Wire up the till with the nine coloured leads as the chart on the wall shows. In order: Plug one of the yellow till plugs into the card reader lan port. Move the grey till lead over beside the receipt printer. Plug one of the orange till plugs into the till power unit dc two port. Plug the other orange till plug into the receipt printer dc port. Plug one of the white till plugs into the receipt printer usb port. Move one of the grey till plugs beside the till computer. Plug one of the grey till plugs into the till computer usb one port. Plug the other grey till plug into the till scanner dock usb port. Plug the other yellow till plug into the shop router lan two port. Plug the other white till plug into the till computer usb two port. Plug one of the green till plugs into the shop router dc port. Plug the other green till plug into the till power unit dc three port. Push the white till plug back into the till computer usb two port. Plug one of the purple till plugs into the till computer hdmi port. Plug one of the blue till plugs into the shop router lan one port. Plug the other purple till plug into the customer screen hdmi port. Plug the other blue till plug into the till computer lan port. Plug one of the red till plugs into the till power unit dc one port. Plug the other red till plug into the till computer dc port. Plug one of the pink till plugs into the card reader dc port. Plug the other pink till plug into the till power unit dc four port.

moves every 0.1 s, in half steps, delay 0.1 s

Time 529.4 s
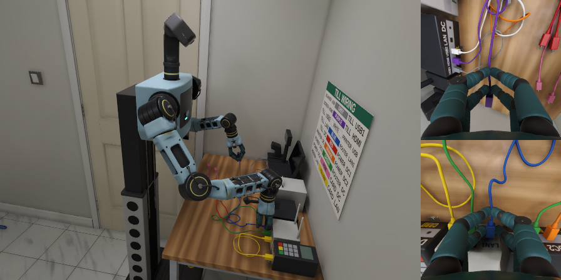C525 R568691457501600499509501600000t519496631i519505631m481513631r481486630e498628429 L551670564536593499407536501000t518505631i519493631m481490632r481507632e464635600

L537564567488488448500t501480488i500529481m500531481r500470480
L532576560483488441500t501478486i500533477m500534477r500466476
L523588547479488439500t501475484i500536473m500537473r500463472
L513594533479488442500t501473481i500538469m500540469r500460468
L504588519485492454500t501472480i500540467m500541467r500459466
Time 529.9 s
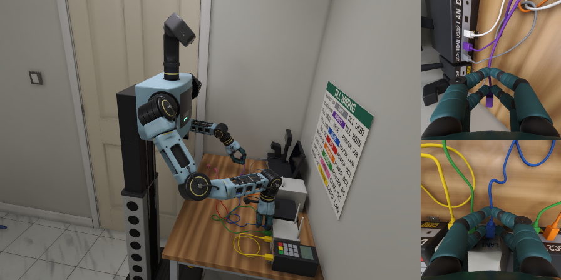C525 R568691457501600499509501600000t519496631i519505631m481513631r481486630e498628429 L558684576568573494427567488000t518504631i519494631m481491631r481507632e448630598

L501572509491494470500
L499548503
Li500539467
Lt501476485i500534475m500535475r500465474
Lt501482490i500527483m500528483r500472482
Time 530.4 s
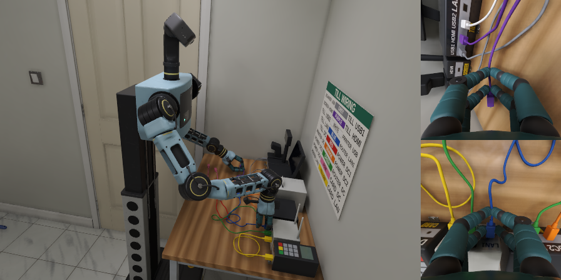C525 R568691457501600499509501600000t519496631i519505631m481513631r481486630e498628429 L558695578580560493440578481000t518504631i519494631m481491631r481507632e446631592

Lt501486492i500521488m500522488r500478487
L504502499500500500500
Lt501486493
hold
Lt501487493i500519489m500520489r500479488
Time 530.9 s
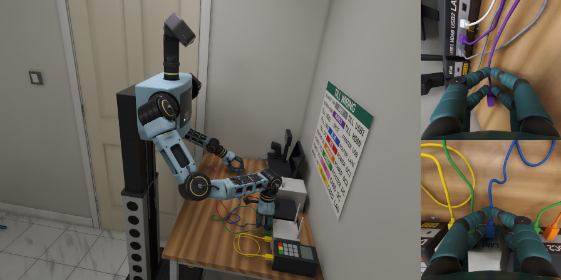C525 R568691457501600499509501600000t519496631i519505631m481513631r481486630e498628429 L558695578580559493440578481000t518505631i519494631m481491631r481508632e446631592

Lt501495496i500510494m500512494r500488493
Lt501505500i500498499m500500499r500500498
Lt501509500i500493500m500495500r500505499
Lt500509501i500492501m500494500r500505499
Lr500505500
Lt500501500i500498500m500498500r500502500
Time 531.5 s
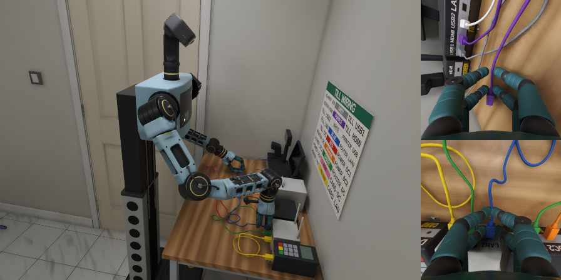C525 R568691457501600499509501600000t519496631i519505631m481513631r481486630e498628429 L558695578580559493440578481011t519514631i519487631m481487631r481512631e446631592

hold
hold
hold
L497496499501500502500
L486484500502498506500
